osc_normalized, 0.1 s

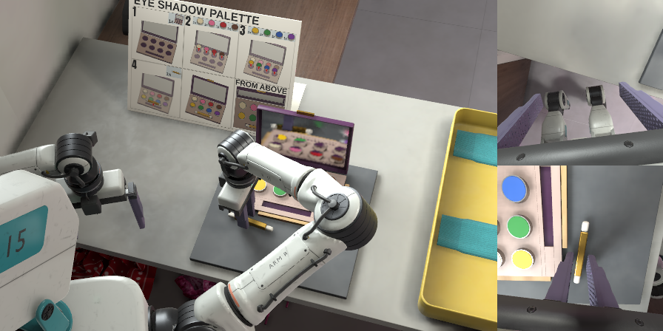R 397 -353 33, 0 0 -100, -84 54 0, 22. L 367 -66 137, 0 0 -100, 0 -100 0, 128. Base. Camera -409 -333 1404, 57 -3 -82, -14 -99 -7

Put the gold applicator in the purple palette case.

[0.000, 0.000, 0.000, 0.000, 0.000, 0.000, 0.99, 0.000, 0.000, 0.000, 0.000, 0.000, 0.000, -1.00, 0.000, 0.000, 0.000]
